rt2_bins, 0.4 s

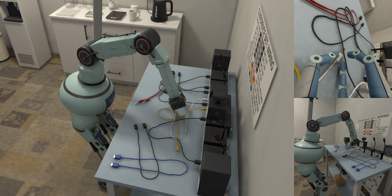R 470 87 34, -8 82 -57, 84 36 40, 25, tips 0 -20 146, 18 11 146, -18 10 146. Base. Camera 596 -1158 1027, -20 76 -62, 97 25 0

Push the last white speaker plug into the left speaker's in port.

0 128 128 118 128 128 129 235 128 131 127 125 126 126 132 126 127 128 128 128
